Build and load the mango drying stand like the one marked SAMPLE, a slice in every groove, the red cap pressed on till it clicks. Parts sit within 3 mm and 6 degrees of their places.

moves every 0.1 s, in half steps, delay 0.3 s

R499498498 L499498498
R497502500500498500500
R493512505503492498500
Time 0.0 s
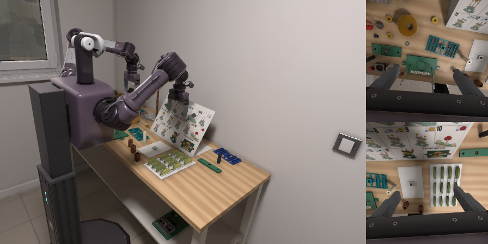C523 R506616547500600500573500432110e495539472 L430611605500600500573500432110e356535588

R486526515509480496500e524522500
R479536525515470494500e539540497 L498500497
R468542535523462494500e546552492
R461538545532458490500e548560485
R457526553540458487500e549566480
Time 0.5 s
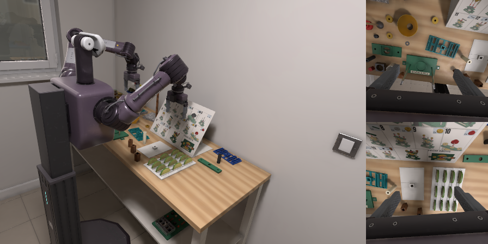C523 R504620550502600504580501440110e497541471 L430611605500600500573500432110e356535588

R457508553547462486500e546570472
R459490549548470485500e541570468
R467474540548480485500e531564468
R478466531542486487500e522554469
R487468519533492488500e515542477
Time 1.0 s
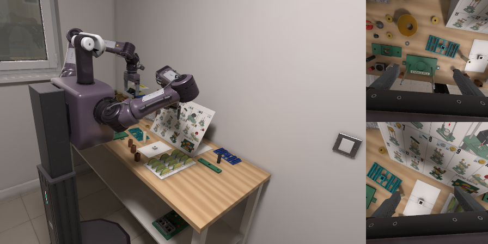C523 R494627563506592539597505475110e510557466 L430611605500600500573500432110e356536588

R493476510521496492500e510528486
R496488505509498496500
hold
hold
hold
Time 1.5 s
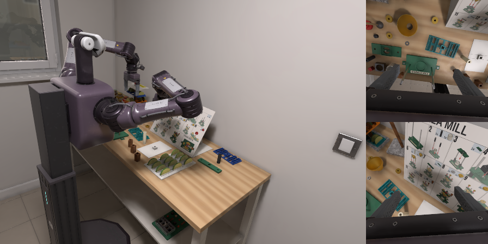C523 R489620570510575566599500485110e515570458 L430611605500600500573500432110e356535588

hold
R498498497
hold
R497496495
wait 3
R495504496498500501460
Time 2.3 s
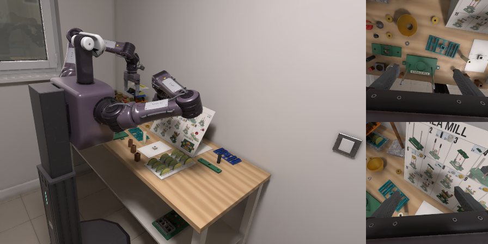C523 R489620570510575566599500485110e515570458 L430611605500600500573500432110e356535588

R493512493494498502460
R488522486485496503460
R484530482478496503460
R481540477473496504460
R477546475469494505460
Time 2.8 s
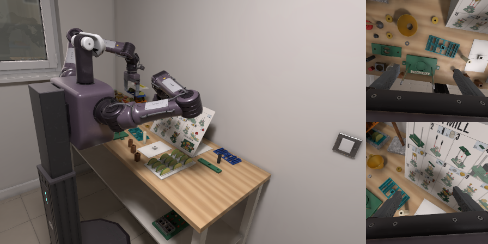C523 R488622569509577563599501486097e515570458 L430611605500600500573500432110e356535588

R477548472466492504462
R477548472466492504500
R477548472466494504500e492490550
R477546472469494505500e486482546
R480538475473494504500e483478542
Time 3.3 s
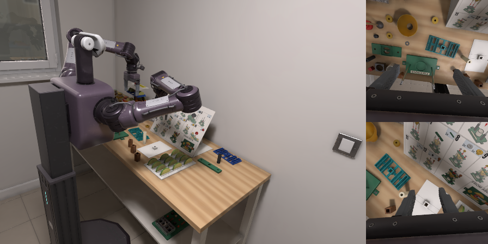C523 R483634562502592540600502491040e515568468 L430611605500600500573500432110e356535588

R484532477476496505500e481476536
R488522484482498503500e484480529
R493512490490498500500e488484518
R497504495496498501500
hold
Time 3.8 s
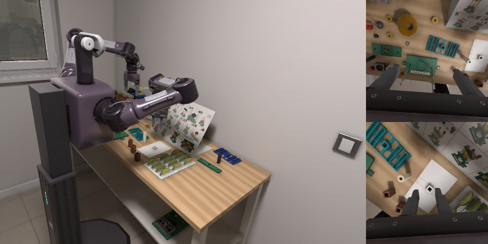C523 R478645556496599514600505495032e511563479 L430612605500600500573500432110e356536588

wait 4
R499500498
hold
hold
hold
R499496498 L499496498
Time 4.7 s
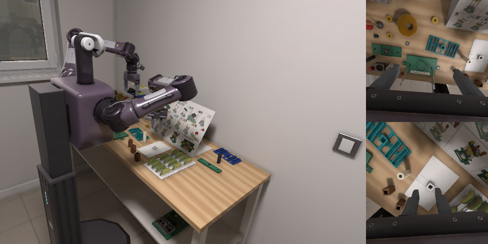C523 R478646556495599511600505496032e510561481 L430611605500600500573500432110e356536588

R499488498e500492503 L499488498e506490501
R499478498e500480503 L499478498e506478501
R499468498e500470503 L498468497e507468503
R498460497e500462503 L498460497e507462503
R498452497e498458501 L499452498e507458500
R499450498e498458501 L500450497e506458498
R499452498e498460501 L500452497e506458498
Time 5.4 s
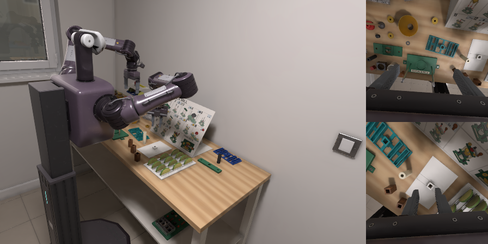C523 R478642556496599511600505496032e510557481 L430607605500600500573500432110e356531588

R499456498e500460503 L499456498e507460500
R500462497e500462503 L498462497e506462501
R500462497e501464502 L498462497e506462501
R498462497e501464502 L499462498e507462503
R498464497e501464504 L499462498e507462503
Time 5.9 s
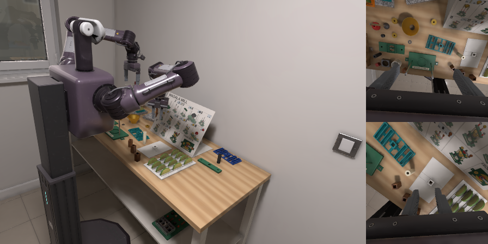C523 R478629556496599511600505496032e509545481 L430594605500600500573500432110e356520587

R499460498e500462503 L498460497e506460501
R499460498e500462503 L498460497e506460501
R499458498e500460503 L498458497e507460503
R498458497e500460503 L499458498e507460503
R499458498e500460503 L499458498e507460503
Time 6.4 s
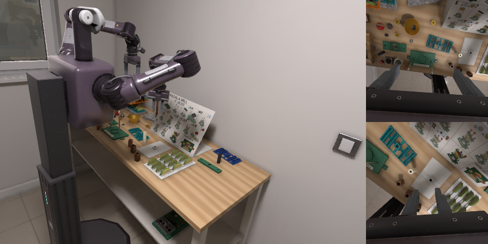C523 R478619556495599511600505496032e510535481 L430584605500600500573500432110e356509587

R499460498e500462503 L499460498e507460503
R499458498e500462503 L499458496e507460500
R498460497e500462503 L499460496e506462501
R498462497e500462503 L498462497e507462503
R499462498e501462504 L499462498e507462503
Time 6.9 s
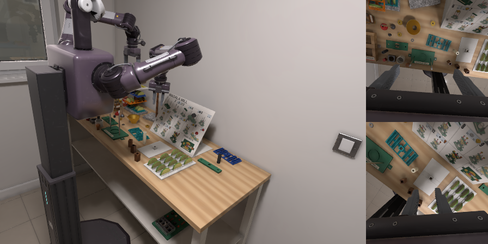C523 R478607556496599511600505496032e510523481 L430573605500600500573500432110e356498588

R499460498e501462504 L499460498e507460503
R499464498e502464503 L499464498e505460504
R498474497e501468504 L498474497e506466505
R499484496e501480504 L498484497e506480505
hold
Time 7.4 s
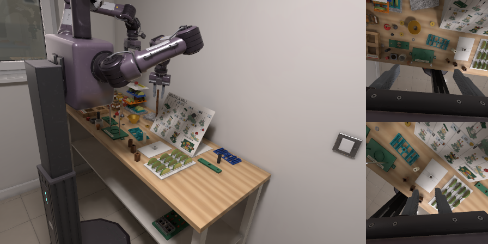C523 R478597556496599511600505496032e510512481 L430562605500600500573500432110e356487588

hold
R499498498
B497505498
B491516495
B483530491
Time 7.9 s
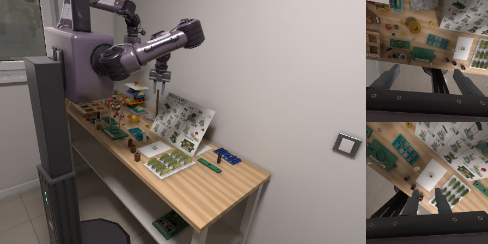C523 R478593556496599511600505496032e510508481 L430558605500600500573500432110e356482588

B477541488
B475546486
B476545486
B479538488
B485526492
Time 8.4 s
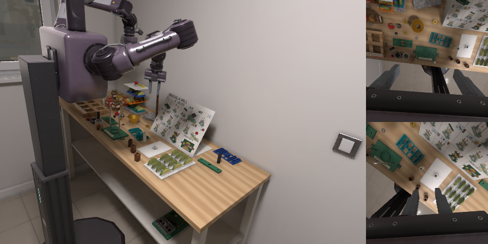C523 R468593556495599511600506493032e497508482 L422558606499600500571501430110e344482592

B493511496
hold
hold
hold
hold
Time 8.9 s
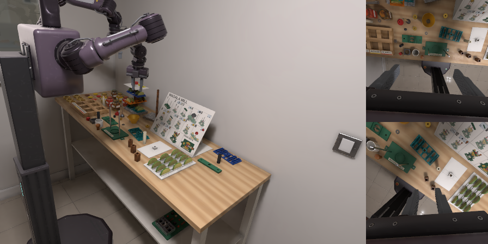C523 R448593560497599511599504490032e477508482 L403558612501600499569499427110e331482599

hold
hold
hold
hold
hold
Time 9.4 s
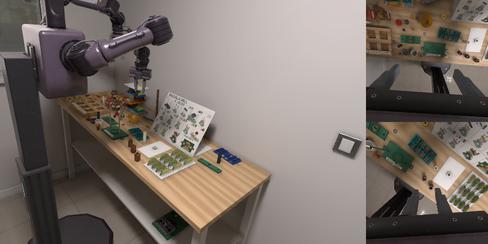C523 R451593558496599511599505490032e478508482 L406558611500600500569500427110e330482599

R503510500500498500500
R497520507502494499500
R492538516503488500500
R491554526503482500500
R494572536504478499500
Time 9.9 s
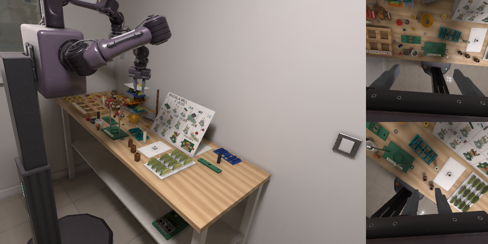C523 R450594559496599511599505490032e477508483 L406558611500600500569500427110e330482599

R493586542506474498500e498538553
R493590542506474498500e495540555
R493590542507474500500e492546555
R493590542507472500500e492550550
R493588542506472498500e485552555
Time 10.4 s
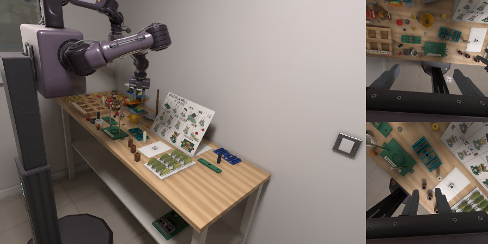C523 R449611567494599513600505508032e478516493 L406558611500600500569500427110e330482599

R493588542504474499500e481554556
R493590542507474500500e477558553
R495590541507472500500e475558547
R495586541507474500500e470560548 Le508504497
R494576536504476499500
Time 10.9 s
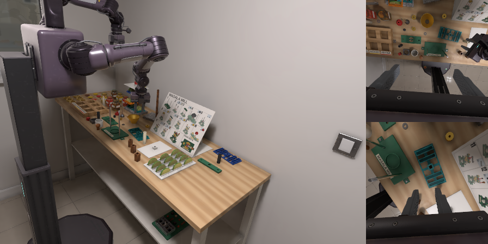C523 R447636580491598516594503534032e475529508 L406558611500600500569500427110e330482599

R495562528504480499500
R496544518504486499500
R497524510504492499500
R500510503
hold
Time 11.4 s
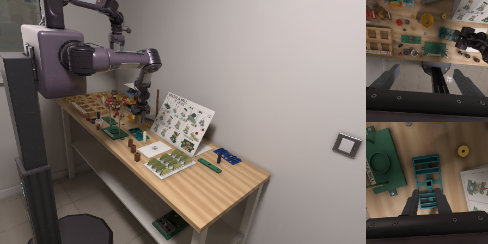C523 R446658591487598517584501555032e467544519 L406558611500600500569500427110e330482598

R500498497500500500500
hold
R499500498
R500510497
R499524496e496536498
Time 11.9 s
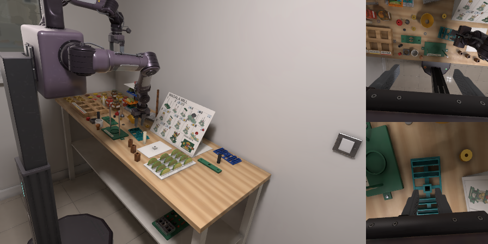C523 R446662592486597519582500558032e466547521 L406558611500600500569500427110e330482598

R500542497e490554500
R499556496499502498500
R499548498
R500532497
R499516496
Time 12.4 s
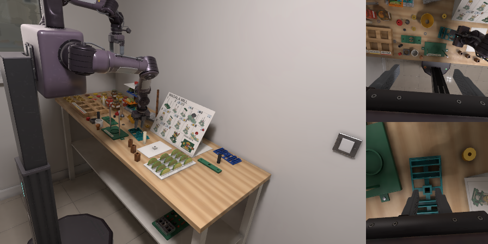C523 R446668592486597518581501558032e465553520 L406558611500600500569500427110e330482599

hold
hold
R500498497500500500485
hold
hold
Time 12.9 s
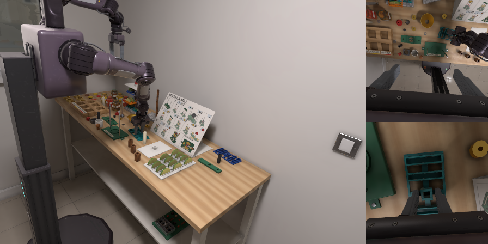C523 R446676592487598518582500557032e462559522 L406558611500600500569500427110e330482599

hold
hold
hold
hold
R499498496500500500493
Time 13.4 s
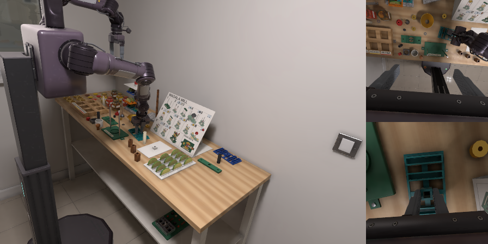C523 R446676592487598518582500557023e461559522 L406558611500600500569500427110e330482599

R499498496500500500504
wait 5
R500486497
R500470497
R500446497503500500500
R498424497
R499408496e524440488
R499400496e520434486
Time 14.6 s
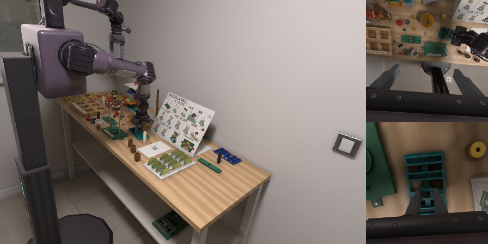C523 R446673592487598518582500557023e463557521 L406558611500600500569500427110e330482599

R503412490e518444484
R510430480e521454478
R523454457500498500500
R540470432
R551488412500496500500
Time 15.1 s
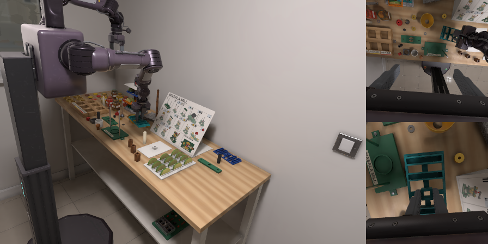C523 R446648591487597519582499557023e471539515 L406558611500600500569500427110e330482598

R554492407e537480425
R555496405498498501500e532482421
R556496406498498501500
R553498406500496500500e526504405
R554496407500496500500e519510406
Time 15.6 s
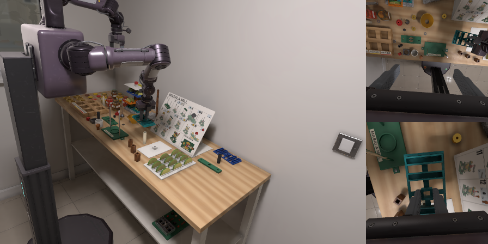C523 R457643573487597519581499559023e480534499 L406558611500600500569500427110e330482599

R556498406e512514403
R555498405499498498500e505514403
R555496405499496498500e497516406
R553496406
R554496407500498500500e484516418
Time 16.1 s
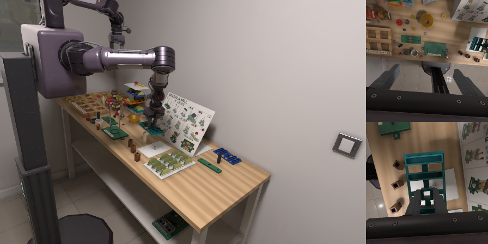C523 R474642545486597518579500561023e486535466 L406558611500600500569500427110e330482599

R554496407500496500500e480514421
R554498407
R555496409499498498500
R553496408
R553496408500496500500
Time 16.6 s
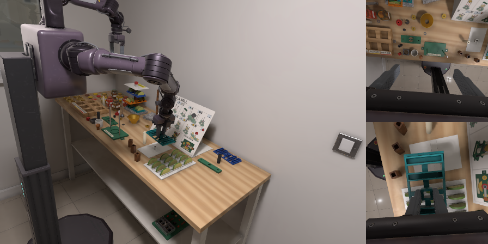C523 R487642522486597518577500564023e482538445 L406558611500600500569500427110e330482599

R553494408
R554496407499498498500
R553500408499498498500
R551508410497496500500
R549526414
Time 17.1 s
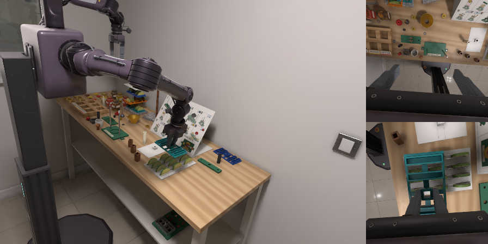C523 R503641496485597518575499566023e474540429 L406558611500600500569500427110e330482599

R546544423500498500500
R536568440
R523586459499498498500
R511588477
R503576490e517540537
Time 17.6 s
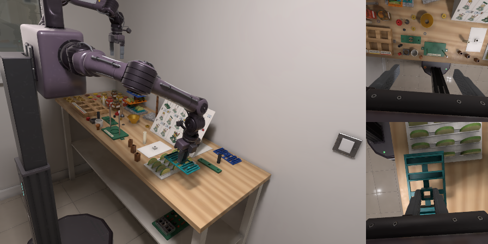C523 R517647472484597517574500568023e472542426 L406558611500600500569500427110e330482599

R499554498
R494532499
R496512501
hold
hold
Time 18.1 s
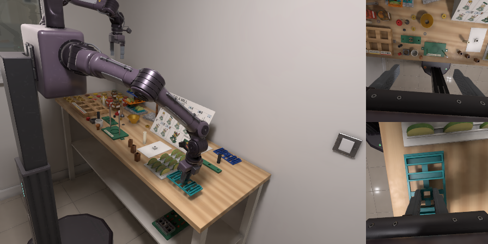C523 R521668466484597516573500568023e477549435 L406558611500600500569500427110e330482599

hold
hold
hold
R497496502
R495496503
hold
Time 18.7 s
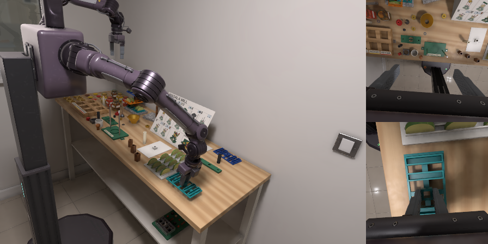C523 R521670466485597516573500568023e478550436 L406558611500600500569500427110e330482599

hold
R497496500
hold
R497500500
R496506501
R496514501
R496520501
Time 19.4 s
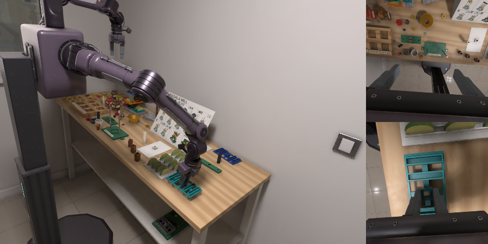C523 R521670466485597516573500568023e478550436 L406558611500600500569500427110e330482599

R496520501
R497514500
R497506500500500500510
R497500500500500500509
hold
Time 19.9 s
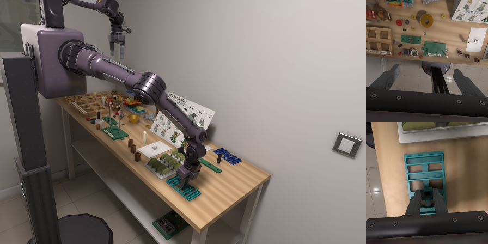C523 R521675467485597516573500568023e478553438 L406558611500600500569500427110e330482599

hold
hold
hold
hold
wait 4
R497486500
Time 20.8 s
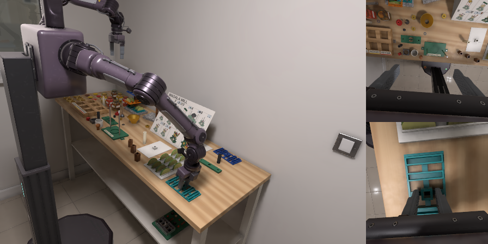C523 R521676466485597516573500568032e478553439 L406558611500600500569500427110e330482599

R497472500500502497485
R497456500502508499500
R496442501504514499500
R497434502507524500500
R498434504510530500493
R493442507512534499504
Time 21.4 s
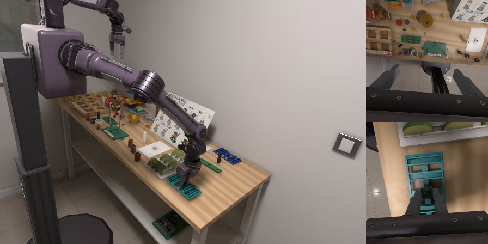C523 R521669467486597518576499565023e477550435 L406558611500600500569500427110e330482599

R488452514512536499500
R479464522513534501500
R474474529513534501500
R467484533512536499500
R462492537512536499500
